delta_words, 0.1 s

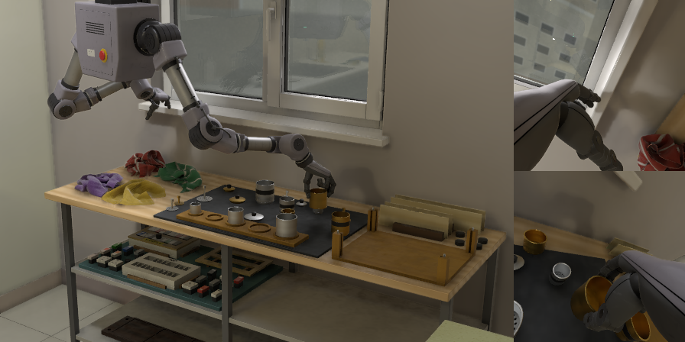R 224 856 2600, 1 100 0, 95 -1 32, 56, tips 15 12 124, 24 83 125, 5 83 125, -11 40 59, -27 38 53. L -421 685 3200, -20 81 56, -65 31 -69, 96, tips 15 12 123, 26 -105 124, 5 -106 125, -16 -106 122, -40 -102 103. Base. Camera 970, 0 28 96, 100 -1 0

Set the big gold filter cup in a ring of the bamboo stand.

R left 40 up 17 near 25 cw 1 close 15t502523496i499488499m500488498r500500499l500500499 L right 0 B500500500
